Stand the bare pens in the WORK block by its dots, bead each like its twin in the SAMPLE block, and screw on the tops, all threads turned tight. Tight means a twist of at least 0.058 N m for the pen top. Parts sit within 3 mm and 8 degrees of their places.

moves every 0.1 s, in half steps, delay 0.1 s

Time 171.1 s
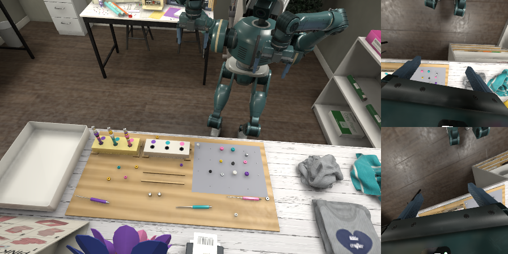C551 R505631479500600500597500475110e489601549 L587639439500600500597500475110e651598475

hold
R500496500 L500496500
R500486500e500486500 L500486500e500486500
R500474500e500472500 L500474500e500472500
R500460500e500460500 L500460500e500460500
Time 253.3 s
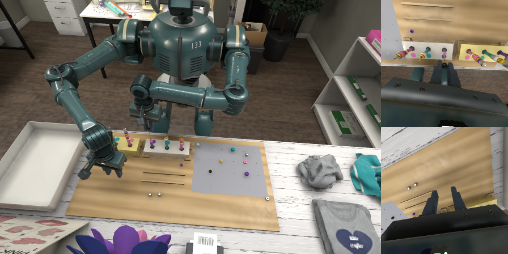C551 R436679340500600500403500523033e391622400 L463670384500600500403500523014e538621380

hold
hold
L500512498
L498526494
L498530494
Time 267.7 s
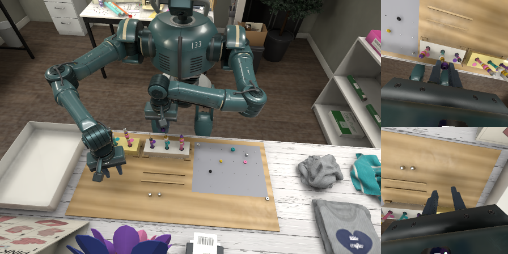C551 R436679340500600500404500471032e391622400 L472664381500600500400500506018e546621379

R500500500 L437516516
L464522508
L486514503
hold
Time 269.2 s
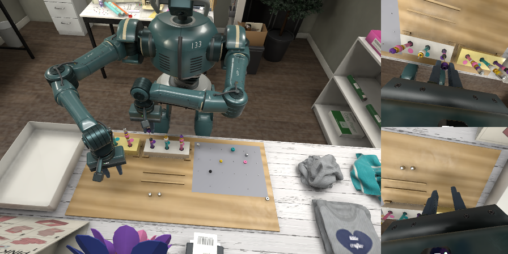C551 R436679340500600500404500471032e391622400 L463673383500600500400500506018e538625380

L502536500
L500542502
L500542502
L500528500
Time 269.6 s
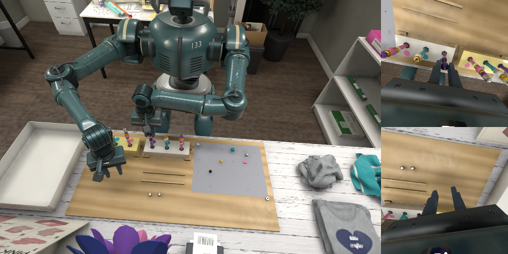C551 R436679340500600500404500471032e391622400 L463680383500600500400500506018e538629380

L500512500
hold
L500500500502500500500
L500500500
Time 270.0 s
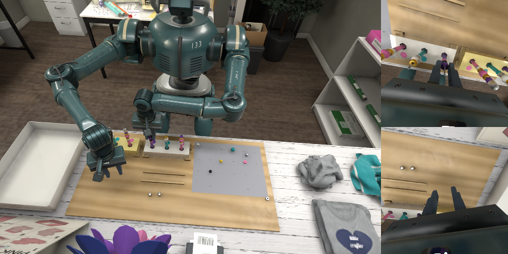C551 R436679340500600500404500471032e391622400 L463684383500600500400500506018e538631380

hold
hold
R500500500500500500496 L500500500500500500510
hold
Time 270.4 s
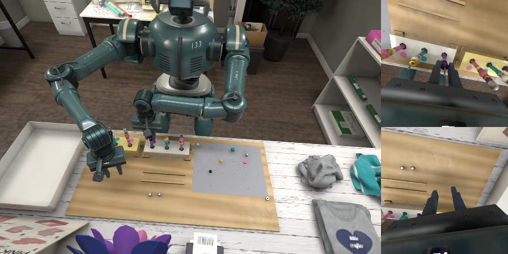C551 R436679340500600500404500471032e391622400 L463684383500600501400500506018e538631380

hold
hold
L500494500
L500472500
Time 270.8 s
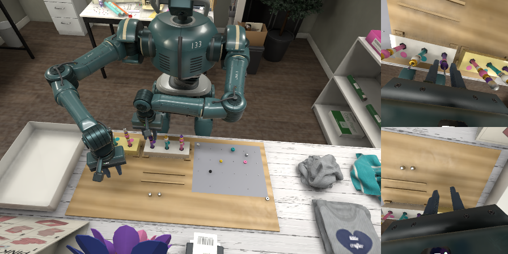C551 R436679340500600500404500471028e391622400 L463684383500600501400500506028e538631380

L502444500
L506414498
L516398493
L529400486
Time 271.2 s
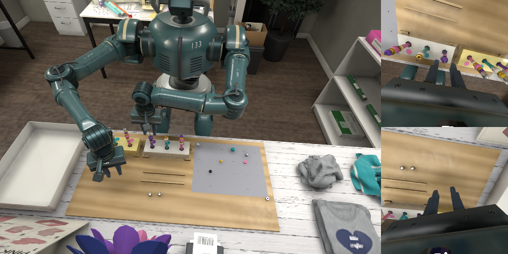C551 R436679340500600500404500471028e391622400 L464673383500600501400500506028e539625380

L545410479e540434497
L562430472e562436500
L578448465e576446503
L594470458e589468506
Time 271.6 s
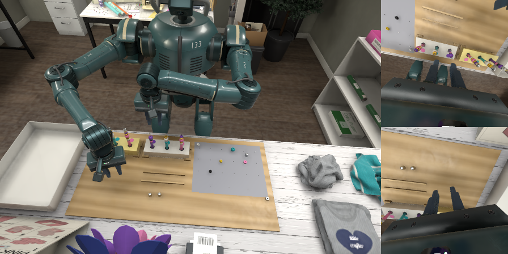C551 R436679340500600500404500471028e391622400 L473654379499600501400499506028e547612379

R504500502500502500500 L605486451e601482512
R527504508502508500500 L613506449e603506516
R555508517504516502500 L615518449
R586512527504526502500 L613528451
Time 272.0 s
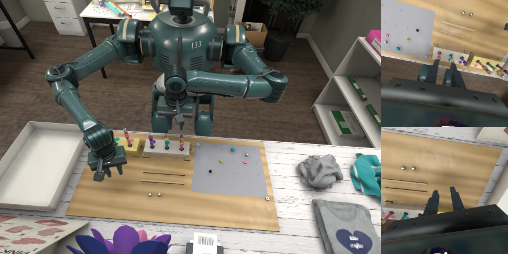C551 R440680341500600501403500475028e394623398 L497651368499600501400499506028e573610383

R608516533506534502500 L611536451
R619516537506538500500e566504464 L607542453498500498500
R621516539506538500500 L607546451
R623516538506540500500 L607550451
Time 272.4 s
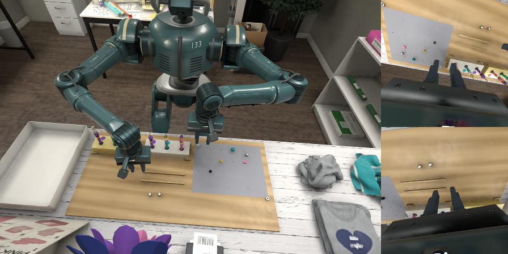C551 R459683347499600504400500496028e402624393 L518657359499600501400499506028e586614388

R623518538508540498500 L605554453
R623520538508538498500 L603558453
R623522538506538498500 L603560453
R621522537506538498500 L599562456e536516532
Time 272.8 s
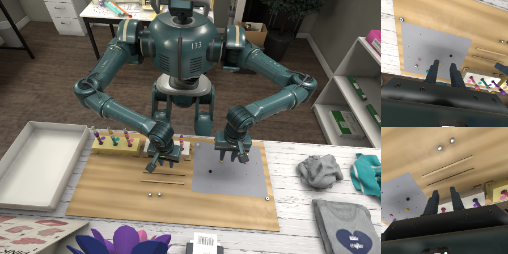C551 R488687357502599510404499527028e424628387 L543670348500600501400500506028e601622397

R623522536506540496500 L599566456e528520526
R621524539506538496500 L597566456e519530521
R621528539506538496500 L596572458e513530515
R621530537506538496500 L593574456
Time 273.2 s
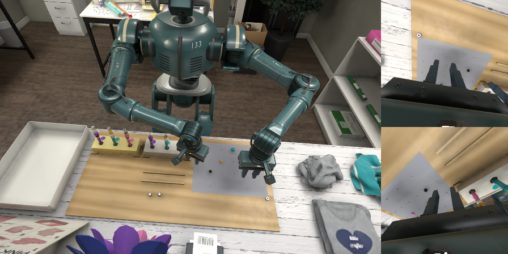C551 R511691363507599513413500550028e439631386 L562683340500600501400500506028e605626401

R614534535504538494500 L588576460
R592534530504532494500 L568568468
R566534522502524496500 L547554477
R535522510500514498500 L523532487
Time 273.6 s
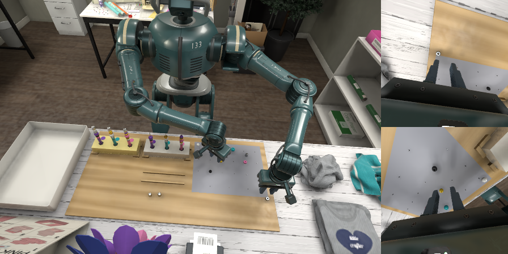C551 R534698371514598514429500571028e457636390 L580698332500600501400500506028e605631402

R512510503
L498502498
R500500500
R500500500
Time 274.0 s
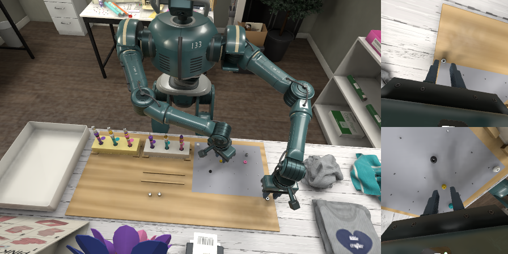C551 R539701372515598513434500575028e461638391 L583702331500600501400500506028e604633401

hold
hold
hold
R504516502502500500500
R506532506
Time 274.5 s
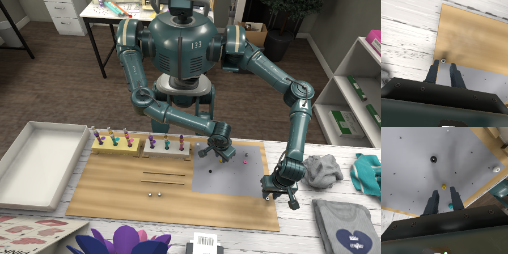C551 R539702372515598514434500575028e461638392 L583702331500600501400500506028e604633401

R506538506
R504530504
R502518502
hold
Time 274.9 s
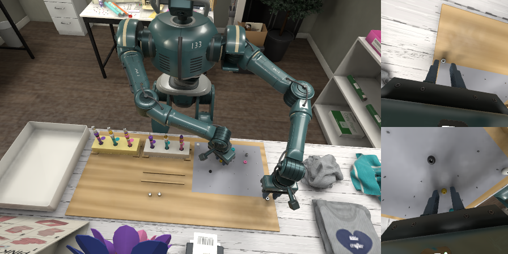C551 R540709373515598514434500575028e463642393 L583702331500600501400500506028e604633401

hold
hold
R500498500500500498481
hold
R500500500
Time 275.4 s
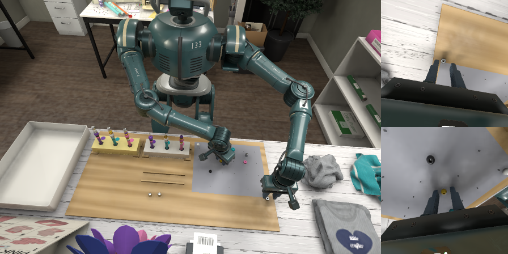C551 R540709373516598514434500575023e463642393 L583702331500600501400500506028e604633401

hold
hold
hold
R498486498500498500497
R492460495500494500497
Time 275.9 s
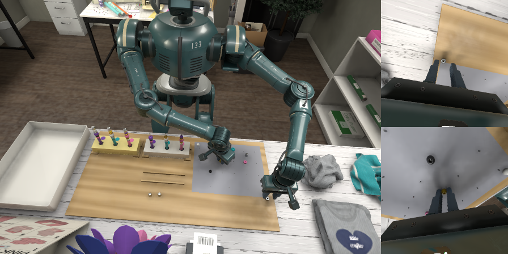C551 R540709373516598514434500575013e463642393 L583702331500600501400500506028e604633401

R478428493500488500505
R459404493500480502500
R442396498500474502500
R424398505500470500500
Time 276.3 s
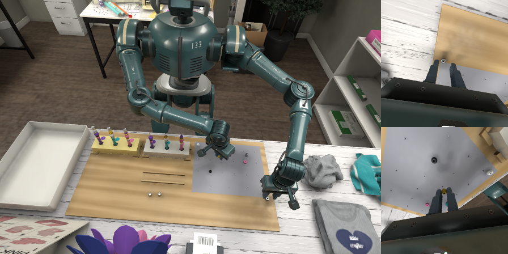C551 R536695372515598515428500569013e457635390 L583702331500600501400500506028e604633401

R407410514502470500500
R395422519502472500500
R387436523502472502500
R381448527502470502500
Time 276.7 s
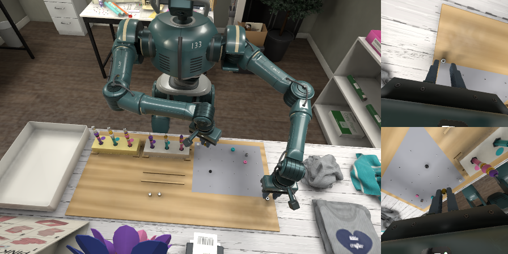C551 R517676374512598517415501552013e439625386 L583702331500600501400500506028e604633401

R378460532502470502500
R376474534502472500500
R388490531502474500500
R411508524500478502500
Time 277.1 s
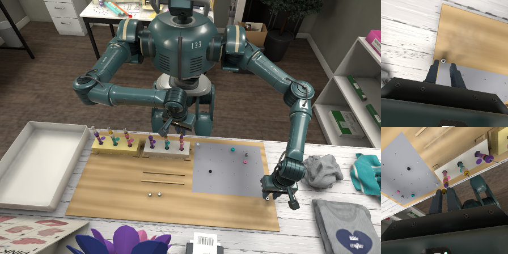C551 R492667381508598519406501534013e416622388 L583702331500600501400500506028e604633401

R445516515500486502500
R474512508
R494506502502498500500
hold
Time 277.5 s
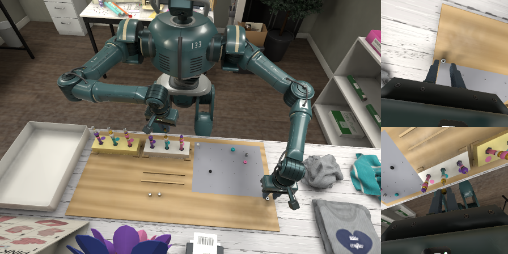C551 R479668384505598520403501523013e404623393 L583702331500600501400500506028e604633401

hold
hold
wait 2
R500512500 L502516502
R500524500 L504532504
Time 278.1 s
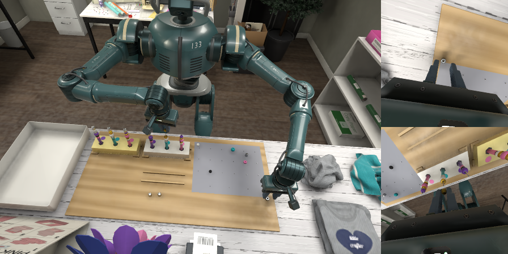C551 R479669384505598520403501523013e404623393 L583703331500600500400500506028e604633401

R500528500 L504536504
R500522500 L502530502
R500522500 L500518500
R500522498
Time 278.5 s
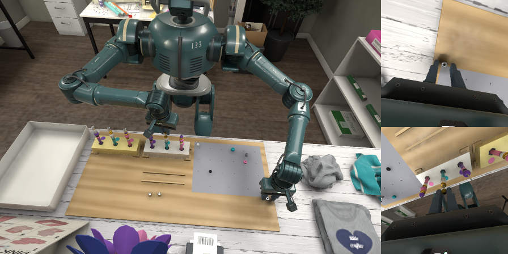C551 R479673384505598521403501523013e404626393 L584709331500600501400500506028e603636401

R500516498
R500506498
hold
hold
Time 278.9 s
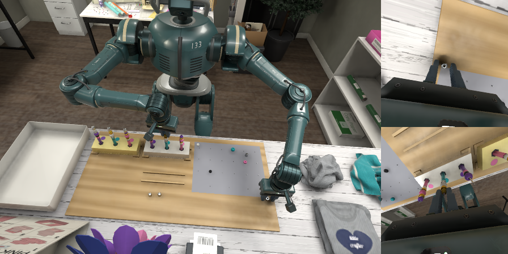C551 R479677384505598520403501523013e404627393 L584710331500600501400500506028e603636401

R500502500
hold
R500500500
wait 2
R500500500500500500519 L500500500498500500483
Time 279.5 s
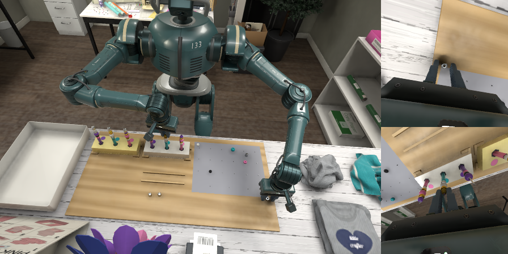C551 R479677384505598520403501523013e404627393 L584710331500600501400500506028e603636401

hold
hold
hold
L500500500502500500496
